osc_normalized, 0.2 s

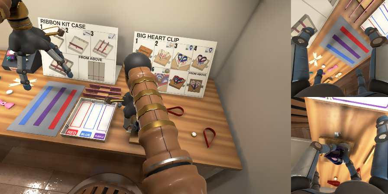R 382 -108 48, -3 -9 -100, 84 -54 2, 35, tips 0 -28 179, 135 0 166, 0 27 179, -135 0 167. L 479 341 159, 0 0 -100, 0 -100 0, 195, tips 0 110 179, 110 0 179, 0 -110 179, -110 0 179. Camera 67 -150 569, 67 7 -74, 19 -98 8

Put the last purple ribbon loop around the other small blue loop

[0.000, -0.005, -0.012, 0.000, 0.000, 0.000, 0.79, 0.000, 0.000, 0.000, 0.000, 0.000, 0.000, 0.000, 0.000, 0.000, 0.000, 0.000, 0.000, 0.000, 0.000, 0.000, 0.000, 0.000, 0.000, -1.00, 0.000, 0.000, 0.000, 0.000, 0.000, 0.000, 0.000, 0.000, 0.000, 0.000, 0.000, 0.000]
